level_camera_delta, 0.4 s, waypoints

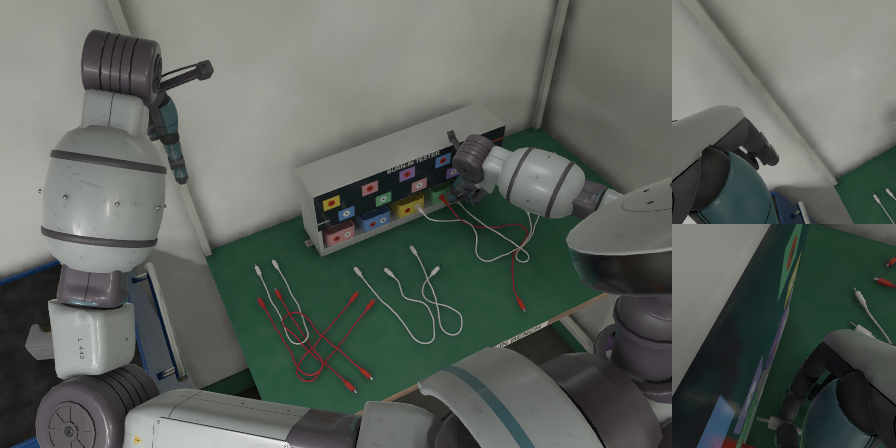R 253 1146 1135, -46 88 12, 85 41 32, 0, tips 25 44 133, 28 68 136, 9 56 79. L -328 585 743, 0 100 0, 43 0 -90, 84, tips 22 14 152, 22 -126 154, 8 -55 93. Base. Camera 1190, -6 73 68, 100 8 0

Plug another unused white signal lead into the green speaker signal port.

R497501509500501500501t502508496i501492495m500500500 L501500499t500500500i500496498m500501500 B500500500
